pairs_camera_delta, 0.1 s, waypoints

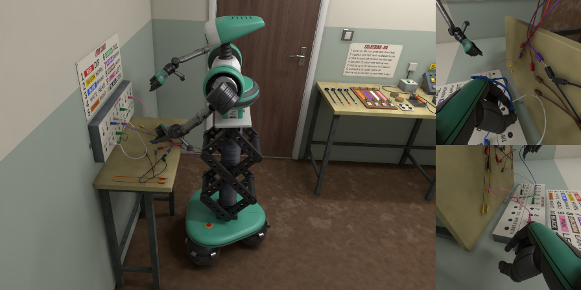R -414 -351 2053, -78 52 35, -3 52 -85, 10, tips 15 29 124, 15 64 125, 7 44 74, -10 41 66, -22 39 59. L -311 -20 1621, -83 44 34, -8 52 -85, 0, tips 15 -35 124, 16 -56 125, 7 -45 63, -10 -42 56, -22 -41 51. Base. Camera 1768, 4 -85 -52

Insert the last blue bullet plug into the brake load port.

R: position x=-1 y=+0 z=-1 rotation rx=+0.1 ry=+0.0 rz=-0.1 thumb thumb_x=+0 thumb_y=+0 thumb_z=+0 index index_x=+0 index_y=+0 index_z=+0 middle middle_x=-1 middle_y=+0 middle_z=+0 ring ring_x=+0 ring_y=+0 ring_z=-1 little little_x=+1 little_y=+0 little_z=-1 | L: position x=-14 y=-54 z=+30 rotation rx=+6.3 ry=-4.5 rz=+6.4 grip=-1 thumb thumb_x=+4 thumb_y=-28 thumb_z=-13 index index_x=+6 index_y=+25 index_z=-13 middle middle_x=+0 middle_y=+0 middle_z=+0 ring ring_x=+0 ring_y=+1 ring_z=+1 little little_x=+1 little_y=+2 little_z=+1 | base forward=+0 left=+0 turn_left=+0.0
